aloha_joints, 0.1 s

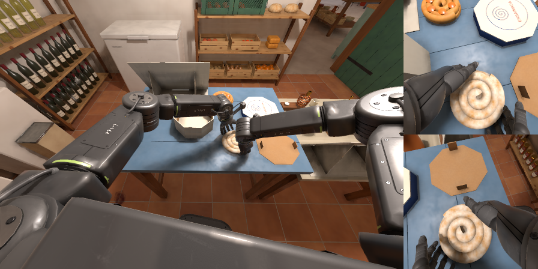R joints 96 23 -128 104 -115 63 45, 518 -102 56, 64 31 -70, -36 -69 -63, 23, tips 57 74 73, 26 105 96, 5 115 98, -18 108 94, -38 89 83. L joints 77 10 -100 67 -94 54 -88, 546 -78 55, -40 -58 -71, -74 -26 63, 25, tips 58 -74 73, 26 -106 94, 6 -116 97, -18 -109 93, -37 -90 83. Torso joints 757. Base. Camera 126 13 598, 58 11 -81, 18 -98 0
[1.344, 0.173, -1.749, 1.172, -1.636, 0.947, -1.528, 0.30, 0.058, -0.074, 0.073, 0.026, -0.106, 0.094, 0.006, -0.116, 0.097, -0.018, -0.109, 0.093, -0.037, -0.090, 0.083, 1.670, 0.404, -2.226, 1.822, -2.006, 1.105, 0.785, 0.29, 0.057, 0.074, 0.073, 0.026, 0.105, 0.096, 0.005, 0.115, 0.098, -0.018, 0.108, 0.094, -0.038, 0.089, 0.083, 0.757, 0.000, 0.000, 0.000]

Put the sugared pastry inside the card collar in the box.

[1.329, 0.178, -1.702, 1.138, -1.553, 0.974, -1.605, 0.27, 0.058, -0.074, 0.073, 0.026, -0.105, 0.094, 0.005, -0.111, 0.100, -0.017, -0.106, 0.095, -0.038, -0.090, 0.083, 1.676, 0.443, -2.223, 1.873, -2.090, 1.078, 0.850, 0.27, 0.058, 0.073, 0.073, 0.027, 0.107, 0.093, 0.005, 0.112, 0.100, -0.018, 0.106, 0.095, -0.038, 0.089, 0.083, 0.757, 0.000, 0.000, 0.000]
